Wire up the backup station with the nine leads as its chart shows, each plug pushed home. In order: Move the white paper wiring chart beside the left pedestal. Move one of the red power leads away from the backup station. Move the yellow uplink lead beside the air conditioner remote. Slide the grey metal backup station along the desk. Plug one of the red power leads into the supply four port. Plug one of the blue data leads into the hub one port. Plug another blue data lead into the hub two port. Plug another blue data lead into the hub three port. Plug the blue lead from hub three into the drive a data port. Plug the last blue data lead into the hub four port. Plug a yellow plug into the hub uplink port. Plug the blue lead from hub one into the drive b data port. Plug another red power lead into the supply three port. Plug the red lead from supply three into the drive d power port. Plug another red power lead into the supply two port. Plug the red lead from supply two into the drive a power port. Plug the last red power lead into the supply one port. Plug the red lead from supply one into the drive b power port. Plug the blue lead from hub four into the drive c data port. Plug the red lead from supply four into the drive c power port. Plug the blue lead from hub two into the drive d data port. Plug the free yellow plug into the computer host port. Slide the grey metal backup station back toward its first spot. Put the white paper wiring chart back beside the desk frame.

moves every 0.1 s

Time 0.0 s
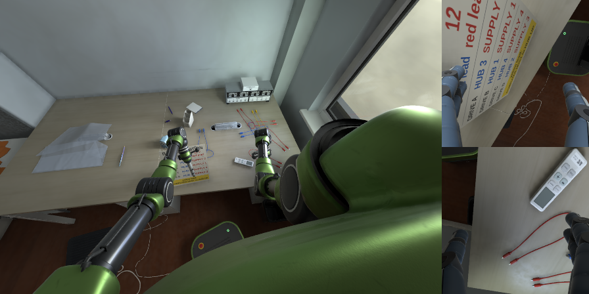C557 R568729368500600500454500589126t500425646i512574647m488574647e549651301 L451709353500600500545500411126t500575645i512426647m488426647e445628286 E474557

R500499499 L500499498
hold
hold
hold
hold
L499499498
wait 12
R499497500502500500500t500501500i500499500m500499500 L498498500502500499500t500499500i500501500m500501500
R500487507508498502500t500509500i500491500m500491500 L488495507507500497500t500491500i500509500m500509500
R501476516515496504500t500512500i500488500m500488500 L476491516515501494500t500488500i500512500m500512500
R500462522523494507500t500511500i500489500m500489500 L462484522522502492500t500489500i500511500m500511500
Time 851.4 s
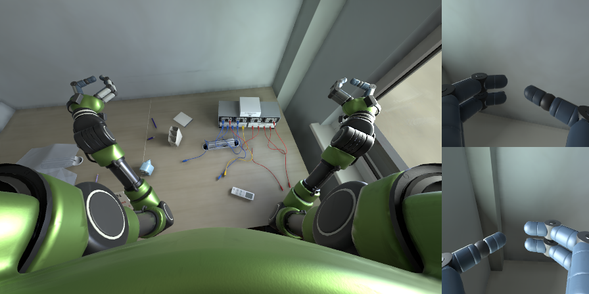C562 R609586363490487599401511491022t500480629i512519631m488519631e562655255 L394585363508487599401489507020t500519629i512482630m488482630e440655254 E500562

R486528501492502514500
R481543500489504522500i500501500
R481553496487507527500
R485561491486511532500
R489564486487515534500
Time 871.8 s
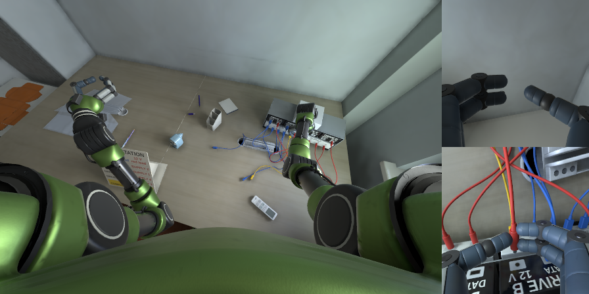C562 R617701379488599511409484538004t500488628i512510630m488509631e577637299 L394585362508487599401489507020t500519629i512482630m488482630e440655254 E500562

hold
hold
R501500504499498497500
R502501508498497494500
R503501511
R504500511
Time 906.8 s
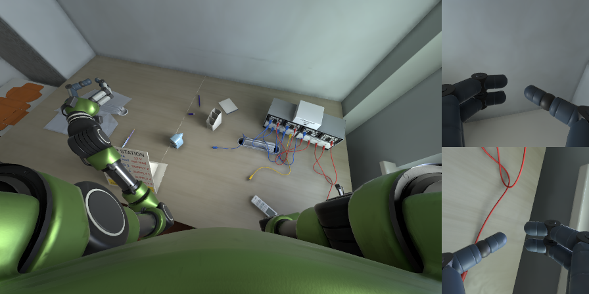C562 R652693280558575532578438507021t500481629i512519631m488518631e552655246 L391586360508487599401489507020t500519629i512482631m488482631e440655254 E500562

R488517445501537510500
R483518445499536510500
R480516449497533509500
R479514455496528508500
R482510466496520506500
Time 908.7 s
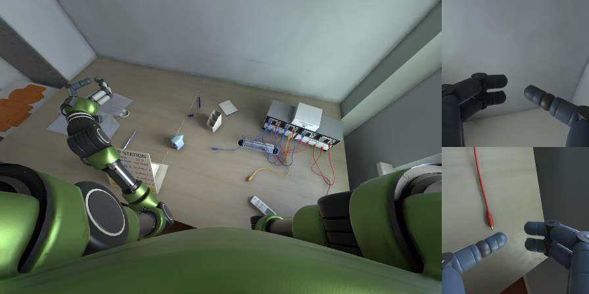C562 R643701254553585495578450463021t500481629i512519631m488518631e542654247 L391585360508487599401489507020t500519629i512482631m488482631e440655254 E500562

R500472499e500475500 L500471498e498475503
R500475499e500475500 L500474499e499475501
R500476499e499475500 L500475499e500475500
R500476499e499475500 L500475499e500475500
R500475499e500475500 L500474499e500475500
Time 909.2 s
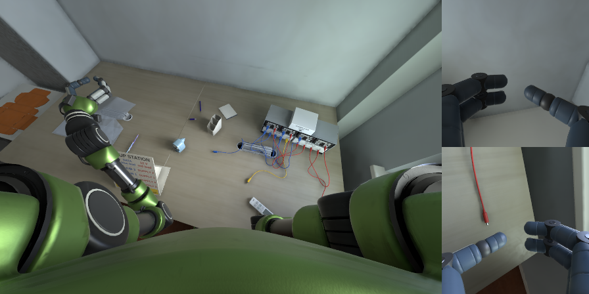C562 R643700254553585495578450463021t500481629i512519631m488518631e542653247 L391584360508487599401489507020t500519629i512482631m488482631e439654255 E500562

R500475499e500475500 L500475499e500475500
R500475499e500475500 L500475499e500475500
R500475499e500475500 L501475498e500475500
R500476499e500475500 L501475498e500475500
R500478499e499475500 L500477498e501476498
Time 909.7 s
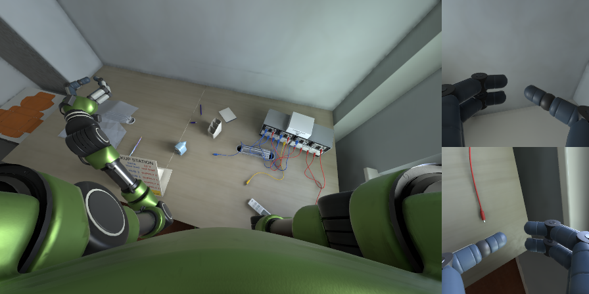C562 R643700254553585495578450463021t500481629i512519631m488518631e542653247 L391584360508487599401489507020t500519629i512482631m488482631e439654255 E500562

R500482499e499475500 L500482499e503476495
Re499483500 L500489499e503484496
hold
R500499500
hold
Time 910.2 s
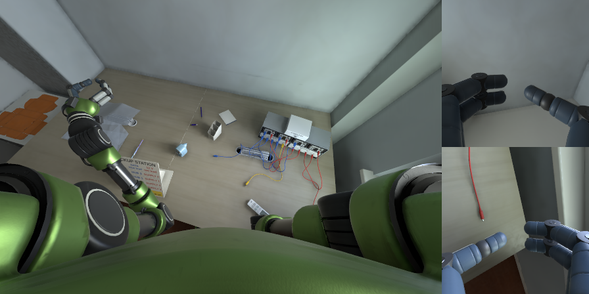C562 R643703254553585495578450463021t500481629i512519631m488518631e542655247 L391586360508487599401489507020t500519629i512482631m488482631e440655254 E500562

hold
R500499499
Rt500498500i500501500m500502500
R501510499500501504500i500502500
R501525500500502510500t500498500
R503541501500502516500
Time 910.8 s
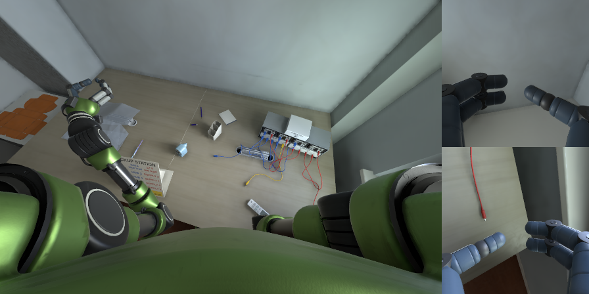C562 R643706254548587494580453462024t500479629i512520631m488520631e545655247 L392586360508487599401489507020t500519629i512482631m488482631e441655254 E500562

R506551502501501521500
R507557503501499524500
R508558503501498525500
R505555503501497523500
R502551501500498520500
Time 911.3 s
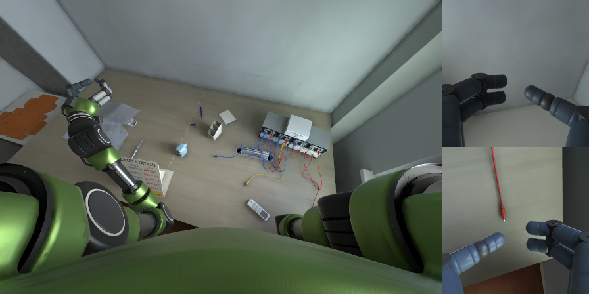C562 R645729255519598495591481463025t500479629i512521631m488520631e568655248 L391586360508487599401489507020t500519629i512482631m488482631e440655254 E500562

R496544499499499516500
R492537497498500512500
R492525496498501508500
hold
hold
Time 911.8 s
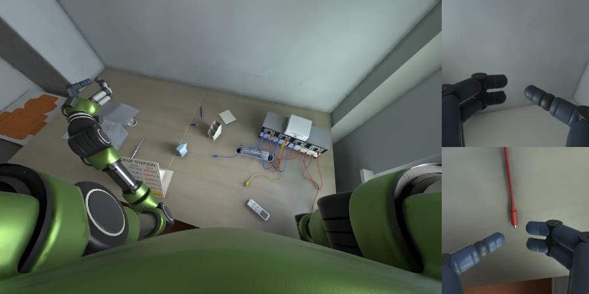C562 R642747255497600493593500463025t500479629i512521631m488520631e584651248 L391586360508487599401489507020t500519629i512482631m488482631e440655254 E500562

hold
hold
hold
R500510500
R500521500
R500527500
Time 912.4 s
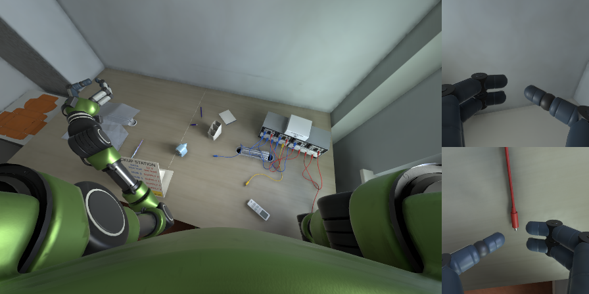C562 R642750255497600493593500463025t500479629i512521631m488520631e587651248 L391586360508487599401489507020t500519629i512482631m488482631e440655254 E500562

R499527500
R499523499
R499518499
R499513499
R499510499
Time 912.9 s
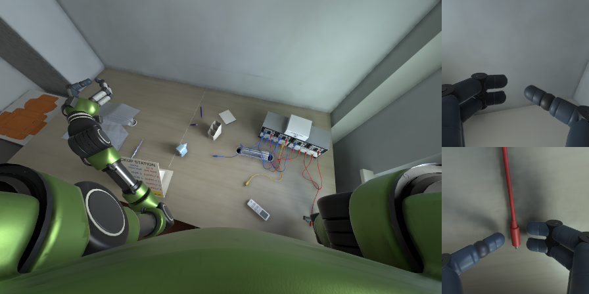C562 R642760255497600493593500463025t500479629i512521631m488520631e596646249 L391586360508487599401489507020t500519629i512482631m488482631e440655254 E500562

hold
hold
hold
hold
hold
Rt500504501i500495500m500495500
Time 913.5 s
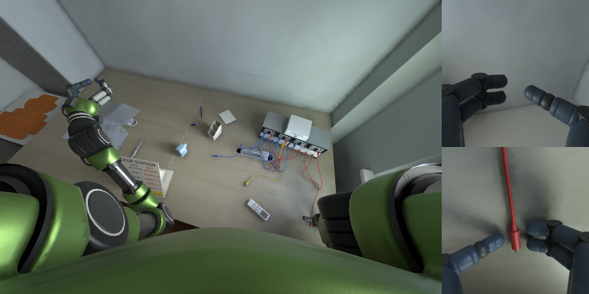C562 R642761255497600493593500463025t500479629i512520631m488520631e599645249 L391586360508487599401489507020t500519629i512482631m488482631e440655254 E500562

hold
Rt500504501i500495500m500495500
Rt500504500i500495500m500495500
Rt500504500i500495500m500495500
Rt500504500i500495500m500495500
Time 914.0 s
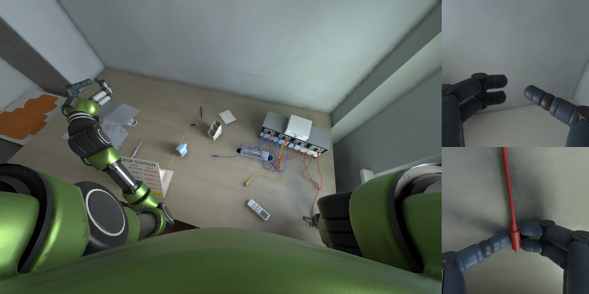C562 R642762255497600493593500463010t500485629i512513631m488512631e599645249 L391586360508487599401489507020t500519629i512482631m488482631e440655253 E500562

Rt500504501i500495500m500495500
Rt500499501i500495500m500498500
Rt500502499i500498499m500498499
Rt500508495i500495496m500494496
Rt500514491i500491494m500490494
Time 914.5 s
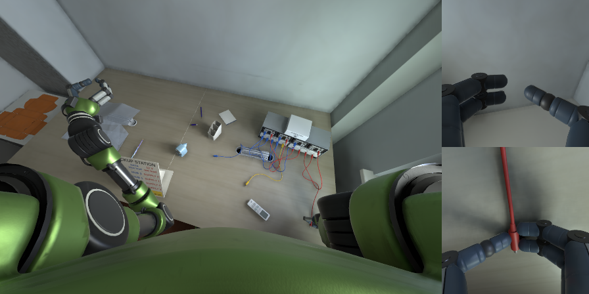C562 R642762255497600493593500463007t500486628i512510630m488510631e599645249 L391586360508487599401489507020t500519629i512482631m488482631e440655254 E500562

Rt500514491i500490494m500489494
Ri500489494m500489494
hold
Rt500510494i500490495m500490495
Rt500508496i500492496m500493496
hold
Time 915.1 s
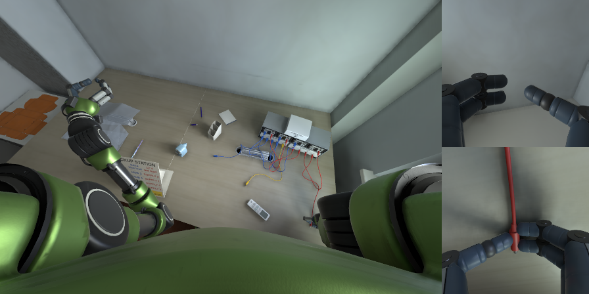C562 R642762255497600493593500463004t500488627i512510630m488509630e599645249 L391586360508487599401489507020t500519629i512482631m488482631e440655254 E500562

hold
R500494501t500509495m500492495
R501487502t500508496m500492496
R503475507
R506464512501498499500
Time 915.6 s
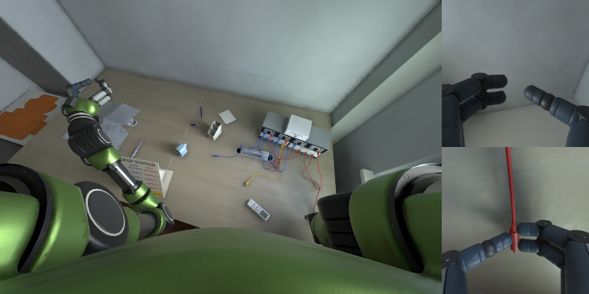C562 R643758256497600493593500463005t500488628i512510630m488509630e593648249 L391586360508487599401489507020t500519629i512482631m488482631e440655254 E500562

R511457519501491497500t500509495
R517454525502484495500t500511494i500490495m500491495
R524456530503476493500t500512493i500489494m500490494
R530460534504469491500t500512492i500489493m500489493
R532463537504463490500t500512492i500488493
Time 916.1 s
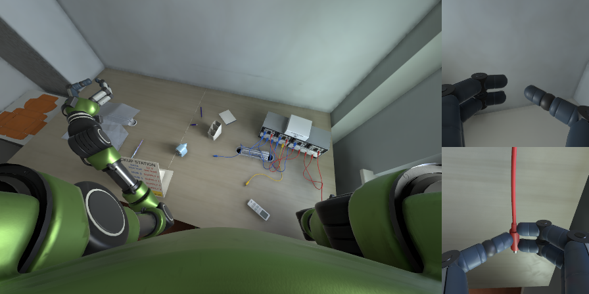C562 R653737269509600498599491495004t500489627i512510630m488509630e586651252 L391586360508487599401489507020t500519629i512482631m488482631e440655253 E500562

R532464540504461490500t500511494i500489494m500490495
R530463542504460491500t500509495i500490495m500491495
R527463544504460491500t500508496i500491495m500492496
R524462545504459492500
R522462546503459492500
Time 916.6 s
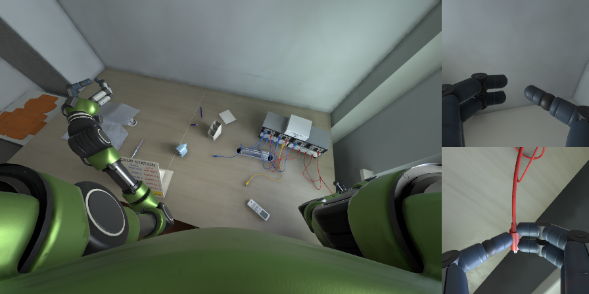C562 R666720290519597514581476554004t500488628i512510630m488509630e590649259 L391586360508487599401489507020t500519629i512482631m488482631e440655253 E500562

R521462547502460492500
R521461548502460491500
R520461548501460491500
R521461547501460490500
R522461545500460490500
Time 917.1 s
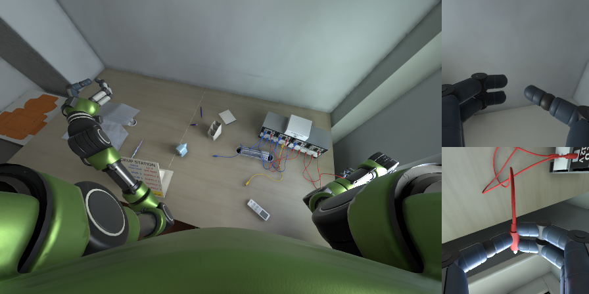C562 R675703312519594528529467590004t500488628i512510630m488509630e595645268 L391586360508487599401489507020t500519629i512482631m488482631e440655253 E500562

R522462544499460489500
R523462541497462488500
R523464538497465488500
R521468532497470488500
R518473526497476490500
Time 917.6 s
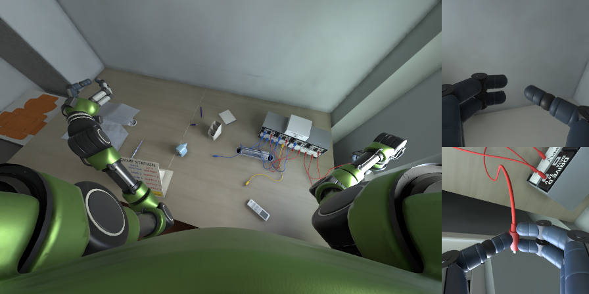C562 R685689329517592534476470592004t500488628i512510630m488509630e600639277 L391586360508487599401489507020t500519629i512482631m488482631e440655253 E500562

R511482516498485493500
hold
hold
hold
hold
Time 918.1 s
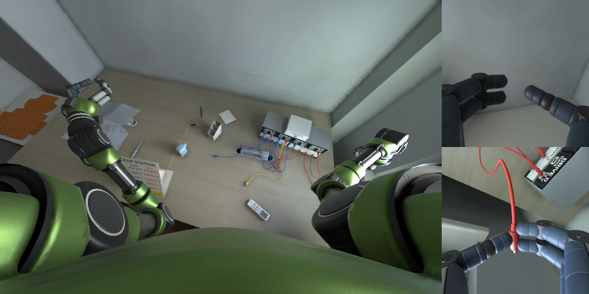C562 R688684333518592535462474589004t500488628i512510630m488509630e601637279 L391586360508487599401489507020t500519629i512482631m488482631e440655253 E500562

hold
hold
R498499498
hold
R498498498
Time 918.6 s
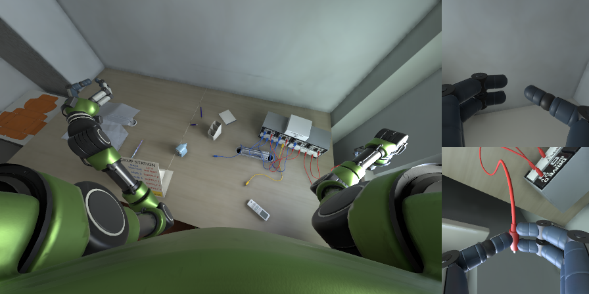C562 R688685333518592535463474589004t500488628i512510630m488509630e601638279 L391586360508487599401489507020t500519629i512482631m488482631e440655253 E500562

hold
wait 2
R499499499
R499502499e500503500 L498503498e500503501
R499509499e500510500 L498509498e500510501
R499516499e500518500 L499517498e500518501
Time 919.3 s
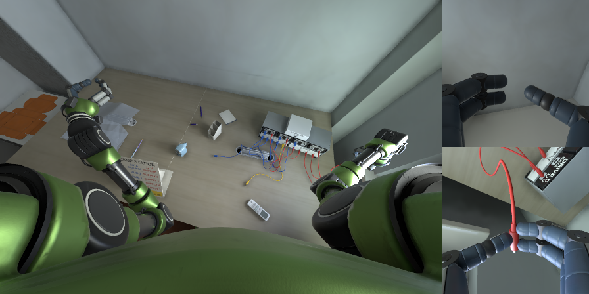C562 R688685333518592535463474589004t500488628i512510630m488509630e601638279 L391586360508487599401489507020t500519629i512482631m488482631e440655253 E500562

R499523499e500523500 L499524499e500523500
R499529499e500525500 L499530499e502525497
R499529499e500525500 L499531499e502525497
R499527499e500525500 L499528499e501525498
R499524499e500525500 L499524498e500525501
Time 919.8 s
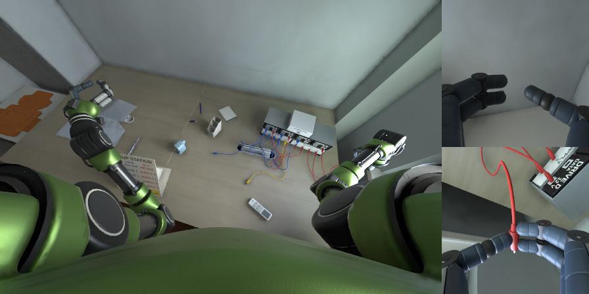C562 R687686333518592535463474589004t500488628i512510630m488509630e601638279 L391587360508487599401489507020t500519629i512482631m488482631e441655252 E500562

R499524499e500525500 L498525498e500525500
R499524499e500525500 L498525498e500525501
R499523499e500525500 L498525499e499525501
R499523499e500525500 L499524499e499525502
R499523499e500525500 L499524499e499525501
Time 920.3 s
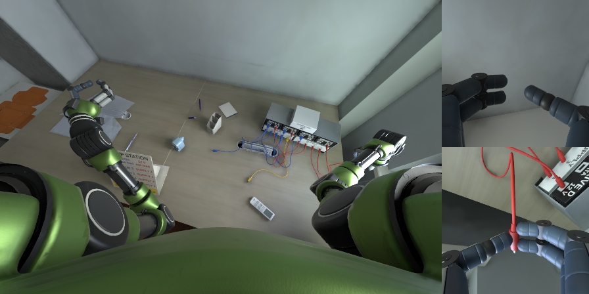C562 R687686333518592535463474589004t500488628i512510630m488509630e601637279 L391587360508487599401489507020t500519629i512482631m488482631e441654252 E500562

R499523499e500525500 L499524499e500525501
R499522499e500525500 L499523499e499525502
R499518499e501525501 L499519499e496525505
R500511499e501517501 L499512498e497517505
hold
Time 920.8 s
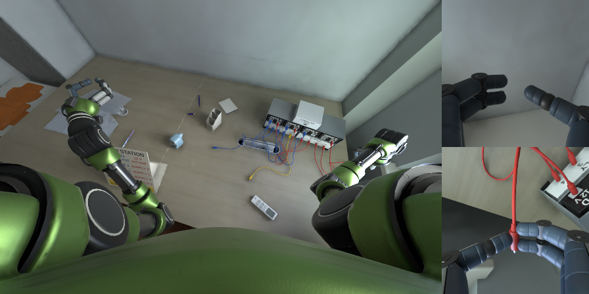C562 R687684333518592535463474589004t500488628i512510630m488509630e601637279 L391585360508487599401489507020t500519629i512482631m488482631e440655253 E500562

hold
hold
R491490496498495501500
R481482494495489501500
R468478495492483502500 L498500499
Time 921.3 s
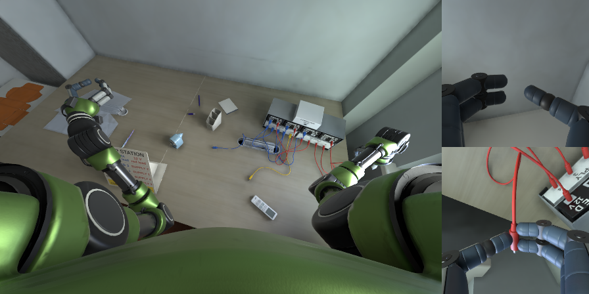C562 R685682332516593534458476587004t500488628i512510630m488509630e600639278 L391586360508487599401489507020t500519629i512482631m488482631e440655253 E500562

R458480499491480504500i500490493m500491495 L498500499
R449487505490477505500t500510494i500489492m500490494
R445494511490476505500t500512494i500488492m500489494
R444503520491476505500t500512493m500489493
R447509527493476505500i500488492
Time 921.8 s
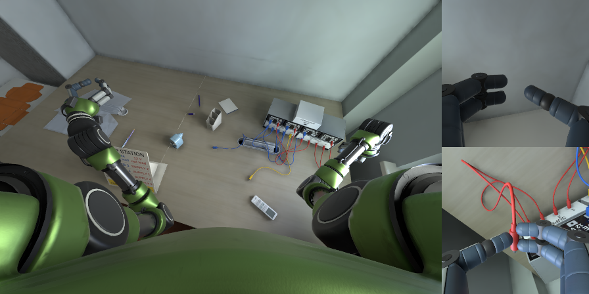C562 R661677336499598521429485568004t500488628i512510630m488509630e590643278 L391586360508487599401489507020t500519629i512482631m488482631e440655253 E500562

R453514535494477505500t500511494i500489493m500490494
R460516541495478504500t500508496i500491494m500492495
R468516548496481503500
R475516552498483502500i500490494
R483517550499487501500t500510494i500489493m500490494
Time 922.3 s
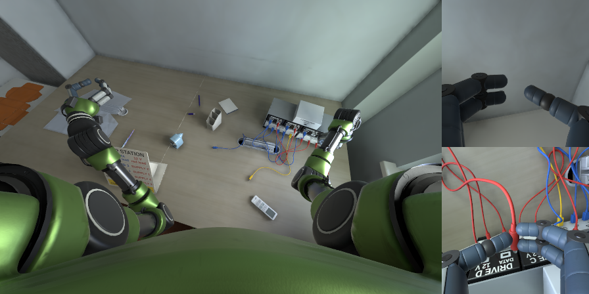C562 R645684354489599512413485546004t500488628i512510630m488509630e586641287 L391586360508487599401489507020t500519629i512482631m488482631e440655253 E500562

R488520543500490500500t500512493i500488493m500489494
R493526530501494500500t500512492i500488492m500489493
R496531518
R499531507
R499528501
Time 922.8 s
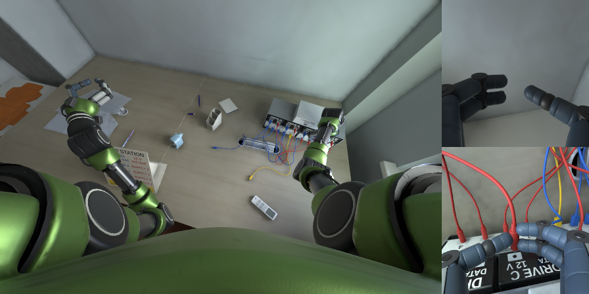C562 R642697367488599511409484538004t500489628i512509630m488509630e587636294 L391586360508487599401489507020t500519629i512482631m488482631e440655253 E500562

R499518499
Rt500508496i500490494m500491495
Ri500491494m500492495
hold
Ri500491495
R500499500500499499500
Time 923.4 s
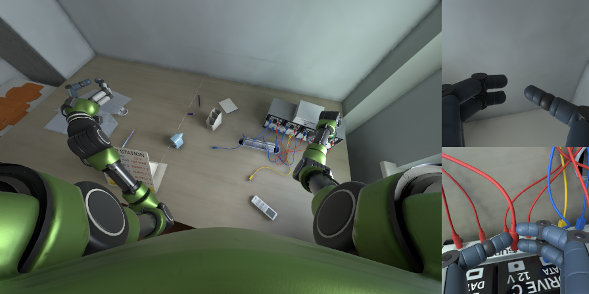C562 R642701367488599511409485538004t500488628i512509630m488509631e587637294 L391586360508487599401489507020t500519629i512482631m488482631e440655253 E500562

R503500505500498496500
R505501510501498494500
R505501512501498495500
R505500511500499497500
R504499509
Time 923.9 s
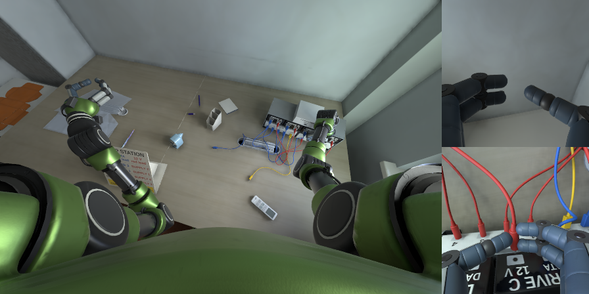C562 R644702371493599512407489535004t500488628i512510630m488509631e587634297 L391586360508487599401489507020t500519629i512482631m488482631e440655253 E500562

R504498507
R503499505
R503499505
R502498504
R501498504
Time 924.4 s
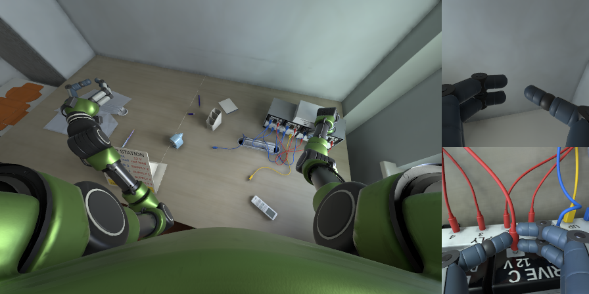C562 R645702374494599511407490535004t500488628i512510630m488509631e589631301 L391586360508487599401489507020t500519629i512482631m488482631e440655253 E500562

R502498505
R503498506t500510494i500489493m500490494
R503499506t500512493i500488493m500489493
R503499507
R504498508502500499500
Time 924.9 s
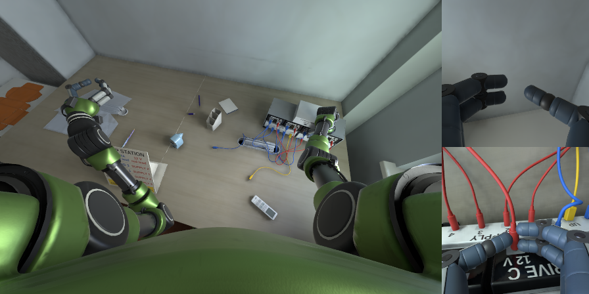C562 R646702376494599511407490535004t500488628i512510630m488509630e590629304 L391586360508487599401489507020t500519629i512482631m488482631e441655254 E500562

R504498509503500499500
R505498509
R504498508
Rt500513491i500489494
hold
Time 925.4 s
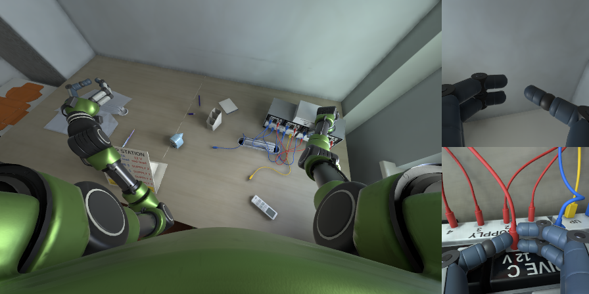C561 R647702378494599512407490535004t500489628i512510630m488509630e591628305 L392586360508486599401489507020t500519629i512482631m488482631e441655254 E500562

hold
R502497505
R501497501
R499497498
R498497496
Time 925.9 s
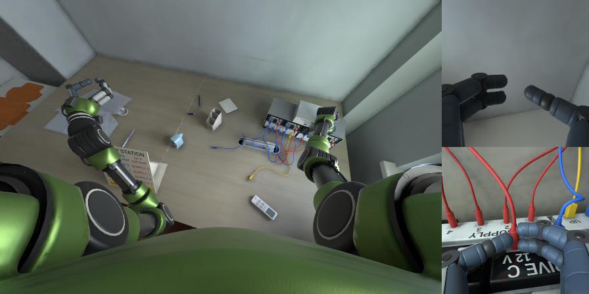C562 R646702377495599513407490535004t500489628i512510630m488509630e590630303 L391586360508487599401489507020t500519629i512482631m488482631e440655253 E500562

R498498496
hold
hold
Rt500510494i500491495m500491495 L507512500497503493500t500502500i500497500m500498500
R498497497t500503498i500497498m500497498 L517526504494506485500
